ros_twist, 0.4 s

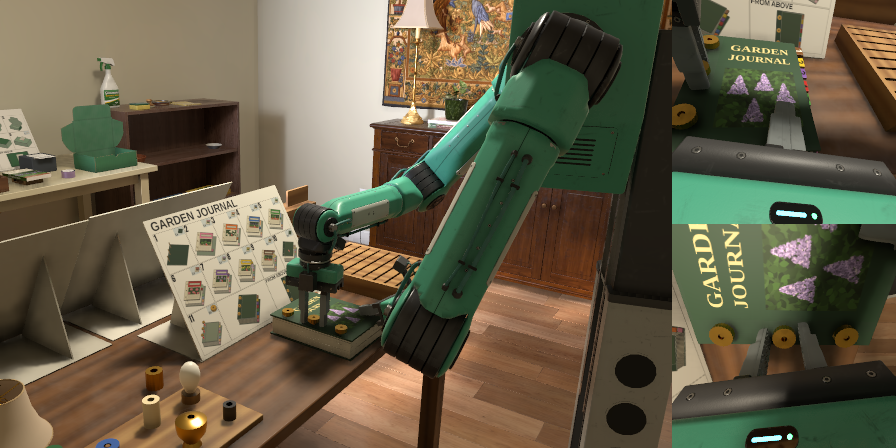R 484 36 61, 0 1 -100, -100 9 0, 33. L 391 -41 60, 83 -40 -39, -44 -90 -1, 0. Base. Camera 131 1123 612, 26 -92 -29, -96 -28 3

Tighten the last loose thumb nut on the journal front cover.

right_twist: {linear: {x: 0.000, y: 0.001, z: 0.000}, angular: {x: -0.01, y: 0.00, z: 0.97}}
right_gripper: {position: 0.033}
left_twist: {linear: {x: 0.000, y: 0.000, z: 0.000}, angular: {x: 0.00, y: 0.00, z: 0.00}}
left_gripper: {position: 0.000}
cmd_vel: {linear: {x: 0.000, y: 0.000}, angular: {z: 0.000}}
